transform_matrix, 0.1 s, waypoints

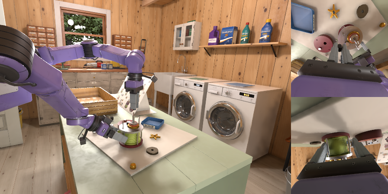R 492 203 51, 66 49 -56, -60 80 0, 80. L 546 269 172, 0 0 -100, -26 -97 0, 14. Base. Camera 651 -466 394, -7 97 -23, 100 8 4
right matrix: -0.450 -0.598 0.663 0.492 -0.337 0.802 0.494 0.203 -0.827 -0.001 -0.562 0.051; gripper: 0.080
left matrix: 0.967 -0.255 0.004 0.546 -0.255 -0.967 -0.002 0.269 0.004 0.001 -1.000 0.172; gripper: 0.014
base: 0.000 0.000 0.000

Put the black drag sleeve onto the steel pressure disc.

right matrix: -0.451 -0.597 0.663 0.492 -0.336 0.802 0.493 0.203 -0.827 -0.001 -0.563 0.052; gripper: 0.070
left matrix: 0.965 -0.261 -0.004 0.552 -0.261 -0.965 0.001 0.211 -0.004 0.001 -1.000 0.188; gripper: 0.000
base: 0.000 0.000 0.001
